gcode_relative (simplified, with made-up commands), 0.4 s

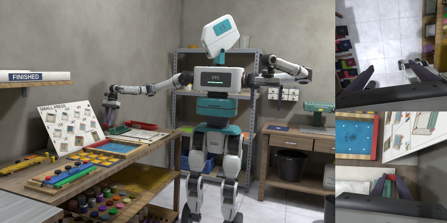R 361 -706 878, 34 -4 -94, -15 -99 -1, 37. L 380 331 1079, 0 0 -100, 0 -100 0, 128. Base. Camera 1981 373 1275, -92 -35 -15, -36 93 3

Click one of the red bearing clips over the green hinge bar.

T1 G91 G1 X1.8 Y3.1 Z-22.1 A-0.7 B-1.0 C4.6 S27.0
